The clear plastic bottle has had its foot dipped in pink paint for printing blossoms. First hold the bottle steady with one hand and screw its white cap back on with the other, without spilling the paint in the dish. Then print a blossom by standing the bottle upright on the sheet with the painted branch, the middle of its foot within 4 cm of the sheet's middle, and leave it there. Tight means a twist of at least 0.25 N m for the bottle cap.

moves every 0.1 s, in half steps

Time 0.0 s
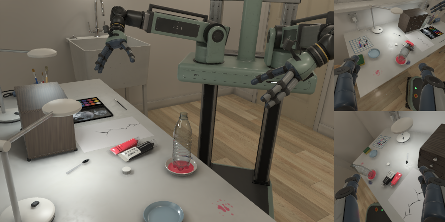C523 R455574540503564424409533524126t500425646i512574647m488574647e477539592 L568567451422562505505497600126t500575645i512426647m488426647e620533472

R500498500t500501500i500499500m500499500 Lt500499500i500501500m500501500
R502498495501496503500t500512500i500488500m500488500 L500504500t500488500i500512500m500512500
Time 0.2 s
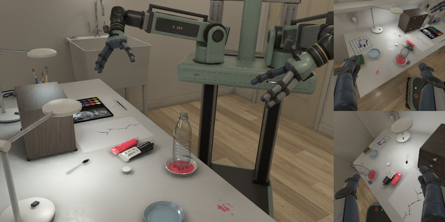C523 R455574540504564424409533523126t500426646i512573647m488573647e477539592 L568567451422562505505497600126t500574646i512427647m488427647e620533472

R506498487502490505500 L496510500i500512500m500512500
R510500478502480510500t500511499i500489499m500489499 L490518502t500489500i500511500m500511500
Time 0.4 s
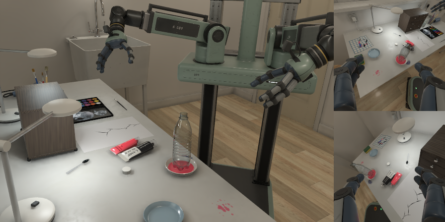C523 R455574539505565424407531520110t500436646i512563647m488563647e476539592 L568568451422562505505497600110t500564646i512437647m488437647e619534472

R513502471503472512500t500507499i500490499m500490499 L487528505499500502500t500499500i500500501m500500501
R516504463504466515500t500506500i500489500m500489500 L484536506t500492502i500505502m500505502
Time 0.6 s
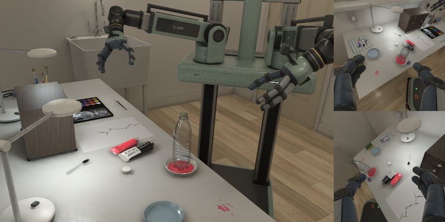C523 R456575536509566425404527512100t500440645i512557646m488557646e475539589 L567571451421562505505497600109t500563646i512437647m488437647e619536472

R519506460505462518500t500506500i500488500m500488500 L482540507498498504500t500501500i500502500m500502500
R520510459506460520500t500506500i500488500m500488500 L479542508t500499499i500501499m500501499
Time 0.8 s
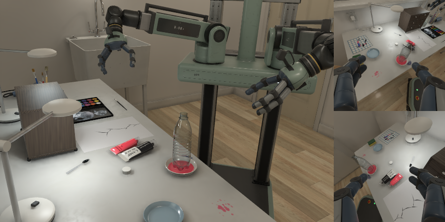C523 R458575533514568428402521501090t500443646i512550647m488550647e473538585 L565575452421561505504498600103t500561647i512441648m488441648e618539473

R520514459506458520500t500507500i500488500m500488500 L478544510501498503500i500497499m500497499
R518516460506458520500t500508500i500490500m500490500 L479542513501498503500t500492500i500503500m500503500
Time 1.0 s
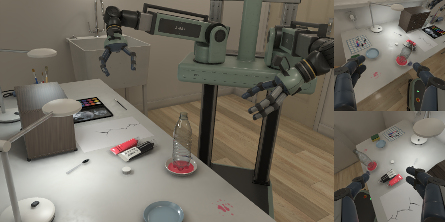C523 R460577529519571432402515489079t500447646i512543647m488543647e472538581 L563579453420560505504497600105t500561646i512439647m488439647e616543474

R517518462507458518500t500509500i500495500m500495500 L482542512t500499500i500499500m500499500
R517520462505460519500t500509500i500496500m500496500 L481542514499498502500t500494501i500506500m500506500
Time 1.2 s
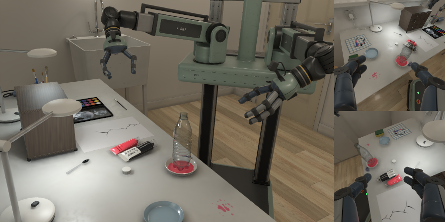C523 R461579526523573436403510476070t500453646i512540647m488540647e470538576 L561582454420560504503497600100t500558646i512440647m488440647e615546476

R516522463505460519500t500509500i500498500m500498500 L481544514499500502500t500504499i500499499m500499499
R514526463505458519500t500499500i500496500m500496500 L480542515498500504500
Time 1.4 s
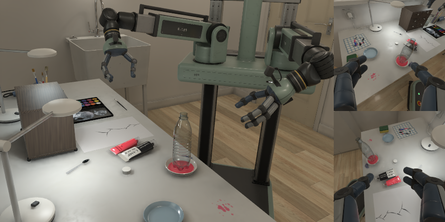C523 R463581522526576440407504464064t500458646i512539647m488539647e469539571 L559587455419559504503498600099t500558646i512442647m488442647e614550477

R513528464507458518500t500507499i500492499m500492499 L480542515t500504499
R512530464507458518500t500503500i500498500m500498500 L482542516499498502500
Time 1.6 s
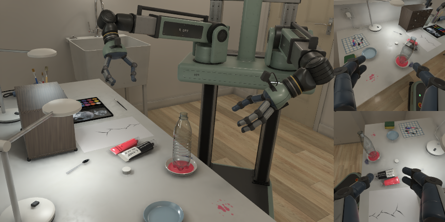C523 R464584519530578445412500453059t500459645i512534646m488534646e468539566 L557590457419558504503498600103t500561645i512440647m488440647e613554479

R512532464506460520500t500511499i500495499m500495499 L482542516499498502500
R512534464506460520500t500501500i500504500m500504500 L483540519499498502500
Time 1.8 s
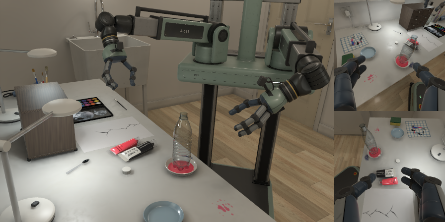C523 R465587516531581451419496442053t500464645i512533646m488533646e467540560 L556594458418558503502498600104t500561645i512440646m488440646e611557480

R512536464506460520500t500499500 L482540521498498504500
R509538465506458520500 L482540521
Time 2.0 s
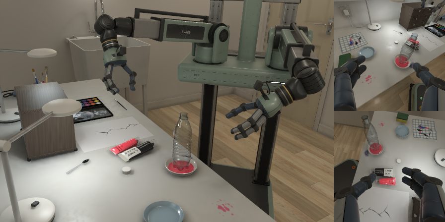C523 R466591513532584457427493432057t500462645i512536646m488536646e467541555 L554598460418557502502499600104t500561645i512440646m488440646e610560482

R507540464505458519500 L484542521
R507540464505458519500 L484540521501500503500
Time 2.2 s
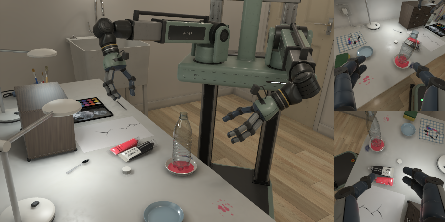C523 R466594510532587462437490423059t500461645i512537646m488537646e467543549 L552602462418557502502499600104t500561645i512440646m488440646e609564484

R507542464506460520500 L483540523501500503500
R507544464506460520500 L483538523500498504500
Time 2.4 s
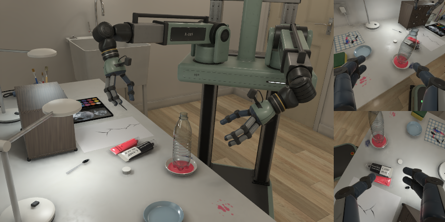C523 R467598507531589468448488415059t500461645i512537646m488537646e467545543 L551605464417556502502498600104t500561645i512440646m488440646e608567486

R506546461506458520500 L485540524
R506548461506458520500 L487538525
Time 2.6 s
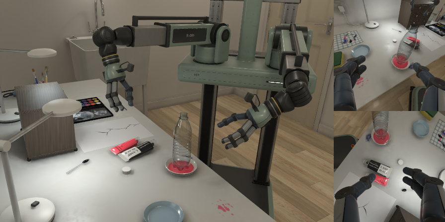C523 R467603504530592474461487409059t500461645i512537646m488537646e468547538 L550609466416555501501499600104t500561645i512440646m488440646e608570488

R504550460506458520500 L486538527499498502500
R504550460506460520500 L485538529
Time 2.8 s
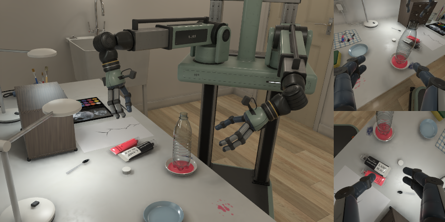C523 R468608500527594479474487404059t500461645i512537646m488537646e469550532 L548612469416554501500499600104t500561645i512440646m488440646e607573491

R505550459506460520500 L485538529498498504500
R505550459505460519500 L487536529
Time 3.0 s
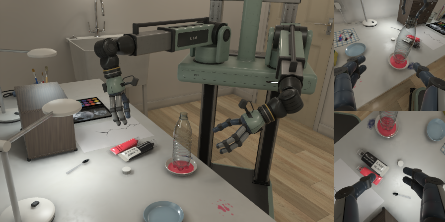C523 R468612497523596484486487402059t500461645i512537646m488537646e470553526 L547616471415553500500499600104t500561645i512440646m488440646e606577493

R504552456505458519500 L489536530
R506554457506458520500 L488536532501500503500
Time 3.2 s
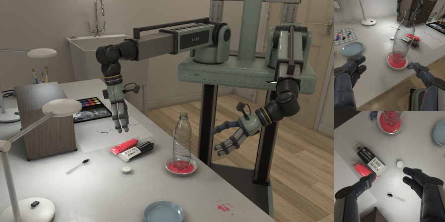C523 R468617493520597489500488401059t500461645i512537646m488537646e472556520 L546619474415553500500499600104t500561645i512440646m488440646e605579496

R507554455506458520500 L488536532
R507556453506460520500 L488534532500498504500
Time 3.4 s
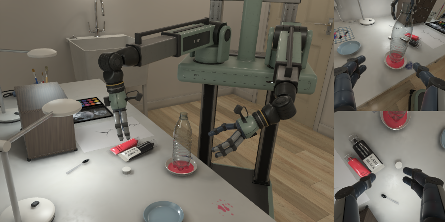C523 R468622489515599493514491401059t500461645i512537646m488537646e474560514 L545623477415552500500499600104t500561645i512440646m488440646e605583499

R507556453505460519500 L490534533
R509554454505460519500 L492532534498498504500
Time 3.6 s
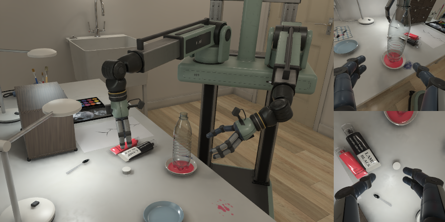C523 R469628485510599496526494404059t500461645i512537646m488537646e477564508 L544626480414551499499499600104t500561645i512440646m488440646e604585501

R510548458504464517500 L493528530
R509540465504470515500 L495522526
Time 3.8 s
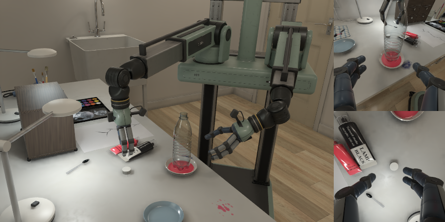C523 R469632481505600499537497407059t500461645i512538646m488537646e480567504 L543628482414550499498500600104t500561645i512440646m488440646e604588504

R507530475501478512500 L496516518
R503518484501486507500 L497510512
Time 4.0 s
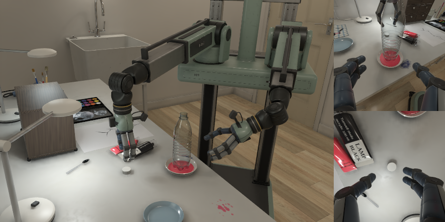C523 R470635479502600500543499410059t500461645i512538646m488537646e482570500 L543630484414550499498500600104t500561645i512440646m488440646e604589506

R502510490500492504500 L499506508
L498502504499500502500
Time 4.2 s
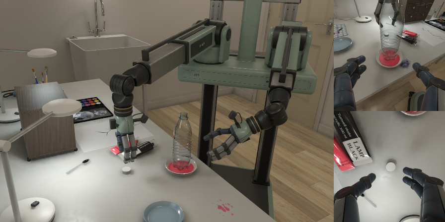C523 R470636478500600500545500411059t500461645i512538646m488537646e483571499 L542631484414550499498500600104t500561645i512440646m488440646e604590507

hold
hold
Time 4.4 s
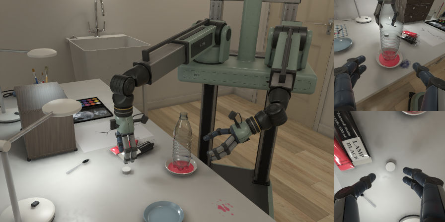C523 R470636478500600500545500411059t500461645i512538646m488537646e483571499 L542631484413550498498500600104t500561645i512440646m488440646e604590507

hold
L502498501
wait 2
R502496501 L502496501
hold
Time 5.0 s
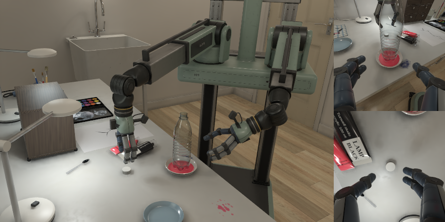C523 R470636478500600500545500411059t500461645i512538646m488537646e483571499 L543630485413550498498500600104t500561645i512440646m488440646e604590507

hold
hold
R502512501t500505500i500495500m500495500 L489502500t500491500i500507500m500507500
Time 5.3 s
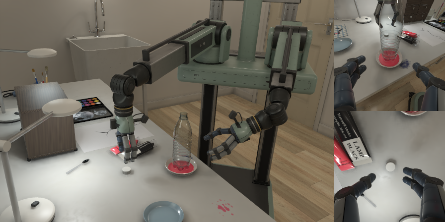C523 R470635478500600500545500411059t500461645i512538646m488537646e483571499 L543630485413550498498500600104t500561645i512440646m488440646e604590507

R504528502 L476508500t500486500i500512500m500512500
R504548502t500505500 L456512500i500512500m500512500
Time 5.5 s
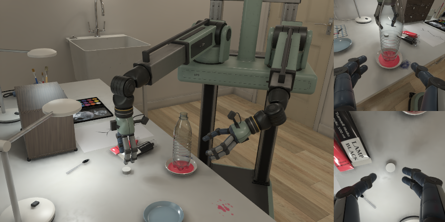C523 R470638478500600500545500411053t500464645i512535646m488535646e483573499 L541631485413550499498500600091t500554645i512445646m488445646e603591507

R504558500t500505500i500496500m500496500 L444514499t500500501i500501500m500501500
R503556499t500501500i500499500m500499500 L431512498t500496501i500504501m500504501
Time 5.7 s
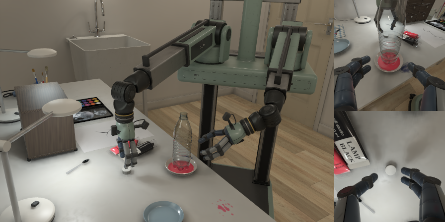C523 R470643478500600500545500411049t500466645i512533646m488533646e483577499 L536632485413550499499500600081t500549646i512451646m488451646e599592506

R502546501t500505499i500496500m500496500 L426512498500498500500t500499500i500503500m500503500
R502532501t500502500 L430508500t500499500i500506500m500506500
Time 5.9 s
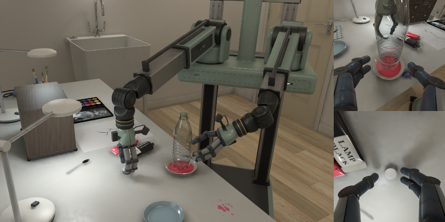C523 R471647478500600500545500411047t500468645i512532646m488532646e484581499 L529633484413550498498500600080t500548646i512452647m488452647e593593506

R502518501t500507499i500495500m500495500 L441504500t500491499i500513499m500513499
R500508500t500500501i500500501m500500501 L457500499t500499500i500502500m500502500
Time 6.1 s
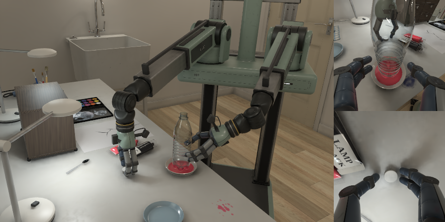C523 R471650478500600500545500411042t500470645i512529646m488529646e484583499 L524634485413550498498500600074t500548646i512456647m488456647e588594506

Rt500506499i500496499m500496499 L472498499t500491499i500506500m500506500
Rt500498500i500501500m500501500 L485498500t500503500i500495500m500495500
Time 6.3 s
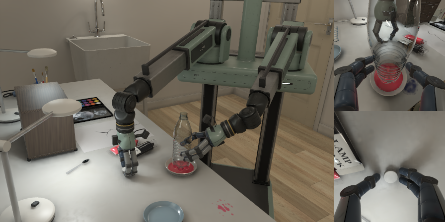C523 R471650478500600500545500411040t500472645i512529646m488529646e484583499 L521634484413550498498500600069t500544646i512458647m488458647e586594505

Rt500498500
Li500495500m500495500
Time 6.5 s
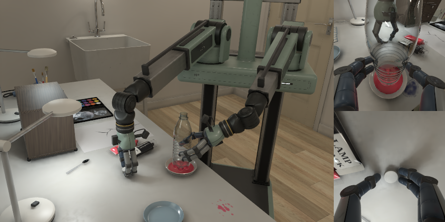C523 R471650478500600500545500411039t500472645i512528646m488528646e484583499 L520634484413550498498500600071t500545646i512457647m488457647e585594505

hold
Rm500501501
Rt500504501i500496501m500496501 Lt500496500i500505500m500505500
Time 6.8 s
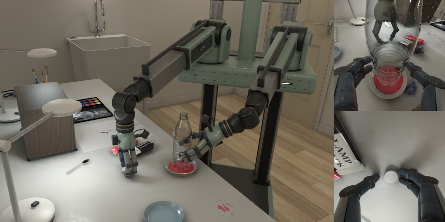C523 R471650478500600500545500411042t500470645i512529646m488529646e483583499 L520634484413550498498500600075t500547646i512454647m488454647e585594505

Rt500504500
Rt500505500i500495500m500495500 Lt500496500
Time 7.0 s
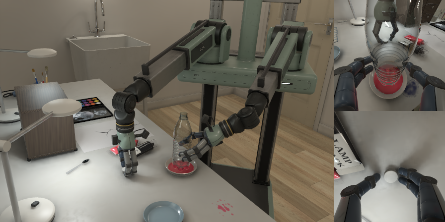C523 R471650478500600500545500411037t500473646i512527647m488527647e484583499 L520634484413550498498500600069t500544646i512458647m488458647e585594505

Rt500505500i500494500m500494500 Lt500496500i500505500m500505500
Rt500505500i500494500m500494500 Lt500496500i500505500m500505500
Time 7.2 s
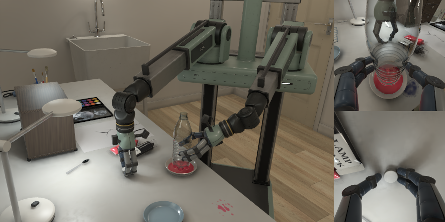C523 R471650478500600500545500411032t500475645i512524647m488525647e484583499 L520634484413550498498500600066t500542646i512460647m488460647e585594505

Rt500505500i500495500m500494500 Lt500495500i500505500m500505500
Rt500505500i500494500m500494500 Lt500495500i500505500m500505500
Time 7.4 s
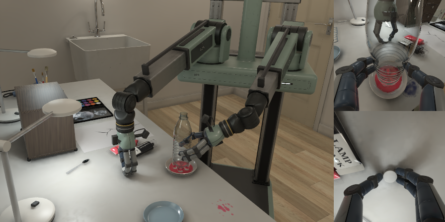C523 R471650478500600500545500411026t500478646i512521647m488522647e484583499 L520634484413550498498500600061t500540646i512462647m488462647e585594505

Rt500501500i500494500m500497500 Lt500500499i500501500m500501500
Rt500504499i500496499m500496499 Lt500492498i500505499m500506499
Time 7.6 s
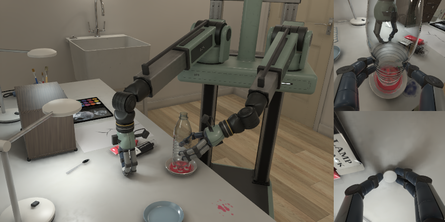C523 R471650478500600500545499411025t500478646i512520647m488521647e484583499 L520634484413550498498500600060t500540646i512463647m488463647e585594505

Rt500512496i500492497m500491497 Lt500484497i500511498m500511498
Rt500519492i500487495m500486495 Lt500478496i500515497m500516497
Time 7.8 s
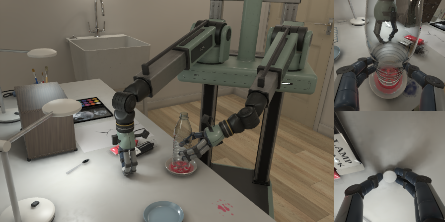C523 R471650478500600500545500411024t500478646i512519647m488520647e484583499 L520634484413550498498500600058t500539645i512464646m488464646e585594505

Rt500520491i500486494m500485494 Lt500480496
Rt500520491i500485494m500484494 Lt500479496i500517497m500517497
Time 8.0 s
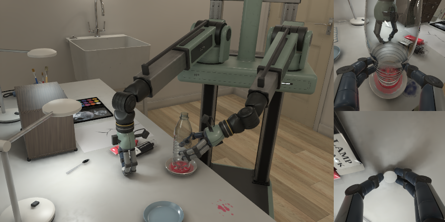C523 R471650478500600500545500411022t500480645i512518647m488520647e484583499 L520634484413550498498500600056t500537645i512464646m488464646e585594505

Rt500519492
Lm500517497
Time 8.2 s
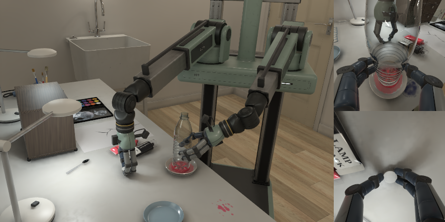C523 R471650478500600500545500411021t500480645i512518646m488519646e484583499 L520634484413550498498500600055t500537645i512465646m488464646e585594505

hold
hold
